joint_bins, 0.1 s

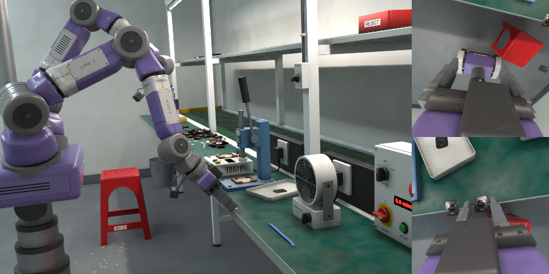R joints -18 63 -43 113 -28 -35 32, 546 -239 15, 64 0 -77, 1 -100 0, 42. L joints -33 35 -17 107 -13 46 29, 427 47 184, 0 0 -100, 0 -100 0, 94. Torso joints 193. Camera 225 -1368 397, 23 96 -16, 97 -24 -6

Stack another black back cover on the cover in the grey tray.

128 128 128 128 128 128 128 83 128 128 128 128 128 128 128 255 128
